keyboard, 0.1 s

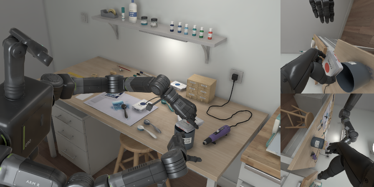R 183 701 830, 73 48 49, -53 -7 85, 92, tips 16 -6 124, 21 100 126, 4 101 125, -13 101 122, -28 99 105. L 221 713 1036, 46 83 30, -56 1 83, 48, tips 16 -4 125, 15 -88 126, 6 -45 63, -10 -43 56, -22 -42 51. Camera 864, 0 48 88, 100 0 0

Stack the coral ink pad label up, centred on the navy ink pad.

R> x1 L> a13 f1 w18 q1 x15
